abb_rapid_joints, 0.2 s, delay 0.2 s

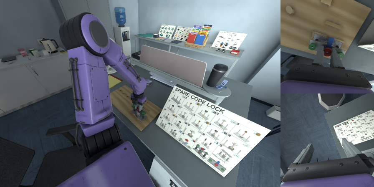R joints 152 27 59 75 12 -136 92, 461 -164 461, 0 0 -100, 0 100 0, 94. L joints 170 25 -32 127 -19 -38 -164, 335 446 91, 0 0 -100, 34 -94 0, 25. Torso joints 654. Base. Head 56 42. Camera 97 70 627, 42 62 -67, 83 -56 0
T_ROB_R: MoveAbsJ [151.8,26.8,58.9,75.2,11.7,-136.4,92.1], vmax, fine, tool0;
T_ROB_R: g_MoveTo 94.0;
T_ROB_L: MoveAbsJ [169.8,25.3,-32.4,127.4,-18.7,-38.4,-163.8], vmax, fine, tool0;
T_ROB_L: g_MoveTo 25.0;
Set_torso [653.8];
Set_base [0.0,0.0,0.0];
Set_head [56.1,41.9];

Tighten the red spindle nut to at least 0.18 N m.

T_ROB_L: MoveAbsJ [169.9,25.3,-32.4,127.3,-18.6,-38.6,-163.8], vmax, fine, tool0;
T_ROB_L: g_MoveTo 40.0;
